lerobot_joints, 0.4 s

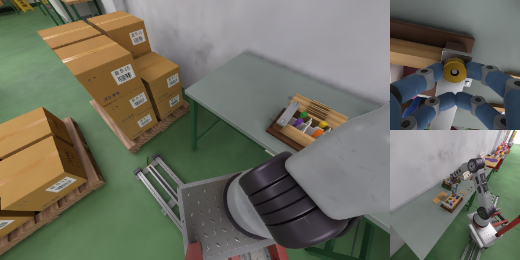R joints 76 31 104 -4 51 59, 403 -509 98, -8 9 -99, -68 -73 -1, 20, tips 18 -18 146, 18 18 146, -18 6 142, -18 -6 141. Torso joints 381. Base. Camera 292 175 519, 54 -12 -83, -21 -98 0
{"j1.pos": 76.3, "j2.pos": 30.8, "j3.pos": 104.1, "j4.pos": -3.9, "j5.pos": 51.1, "j6.pos": 59.2, "grip.pos": 16, "thumb_x.pos": 18.5, "thumb_y.pos": -17.9, "thumb_z.pos": 146.1, "index_x.pos": 18.4, "index_y.pos": 18.1, "index_z.pos": 146.0, "middle_x.pos": -18.4, "middle_y.pos": 5.6, "middle_z.pos": 141.5, "ring_x.pos": -18.4, "ring_y.pos": -5.9, "ring_z.pos": 141.5, "t1.pos": 380.8, "forward.pos": 0.0, "left.pos": 0.0, "turn_left.pos": 0.0}

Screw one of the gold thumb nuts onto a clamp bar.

{"j1.pos": 77.5, "j2.pos": 30.7, "j3.pos": 104.3, "j4.pos": 3.6, "j5.pos": 50.9, "j6.pos": 107.0, "grip.pos": 4, "thumb_x.pos": 18.6, "thumb_y.pos": -1.6, "thumb_z.pos": 139.5, "index_x.pos": 18.4, "index_y.pos": -5.8, "index_z.pos": 136.0, "middle_x.pos": -18.4, "middle_y.pos": -3.5, "middle_z.pos": 137.5, "ring_x.pos": -18.4, "ring_y.pos": 3.3, "ring_z.pos": 137.4, "t1.pos": 380.8, "forward.pos": 0.0, "left.pos": 0.0, "turn_left.pos": 0.0}
